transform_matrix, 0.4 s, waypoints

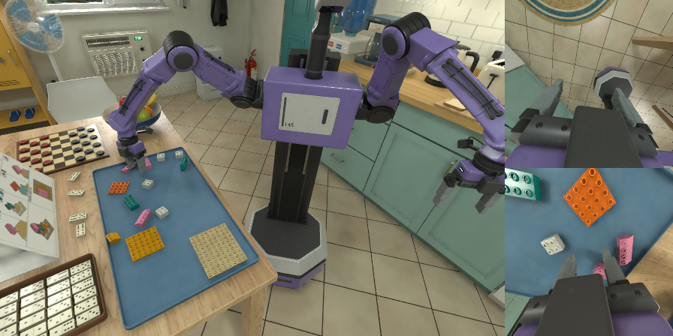R 277 -639 56, 1 0 -100, -26 -96 0, 50. L 443 407 240, 0 0 -100, 0 -100 0, 94. Base. Camera 1012 -56 720, -78 -12 -62, -18 98 3
right matrix: 0.964 -0.265 0.006 0.277 -0.265 -0.964 0.001 -0.639 0.005 -0.002 -1.000 0.056; gripper: 0.050
left matrix: 1.000 -0.001 0.001 0.443 -0.001 -1.000 0.000 0.407 0.001 0.000 -1.000 0.240; gripper: 0.094
base: 0.000 0.000 0.000

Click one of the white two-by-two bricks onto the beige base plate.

right matrix: 0.999 -0.034 0.001 0.322 -0.034 -0.999 0.001 -0.578 0.001 -0.001 -1.000 0.056
left matrix: 1.000 -0.001 0.001 0.442 -0.001 -1.000 0.000 0.407 0.001 0.000 -1.000 0.240
base: 0.000 0.000 0.001
